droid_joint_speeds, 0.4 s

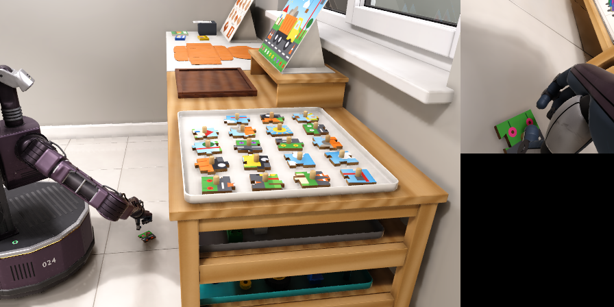R joints 40 52 -84 95 29 -28 38, 438 -166 56, -1 1 -100, 85 53 -1, 12, tips 14 22 90, 15 57 92, 5 37 62, -8 34 56, -18 33 50. Torso joints 28. Base. Camera -314 -1540 1161, 62 66 -43, 73 -68 2

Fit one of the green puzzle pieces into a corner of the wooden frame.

[-0.06, -0.01, 0.13, -0.02, -0.24, -0.18, 0.43, 0.85, 0.000, 0.000, 0.000, 0.000, 0.000, 0.000, 0.000, 0.000, 0.000, 0.000, 0.000, 0.000, 0.000, 0.000, 0.000, 0.000, 0.000, 0.000, 0.000]
